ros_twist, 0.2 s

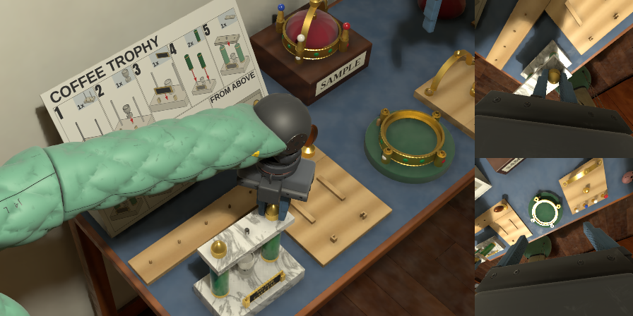R 743 -494 1096, 0 0 -100, 0 -100 0, 110. L 604 -64 953, 0 0 -100, -68 -73 0, 22. Camera 17 292 1935, 56 -28 -78, -44 -90 0

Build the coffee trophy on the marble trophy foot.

right_twist: {linear: {x: -0.001, y: -0.001, z: 0.000}, angular: {x: 0.00, y: 0.00, z: 0.00}}
right_gripper: {position: 0.110}
left_twist: {linear: {x: 0.000, y: -0.004, z: -0.001}, angular: {x: 0.03, y: -0.03, z: -2.00}}
left_gripper: {position: 0.000}
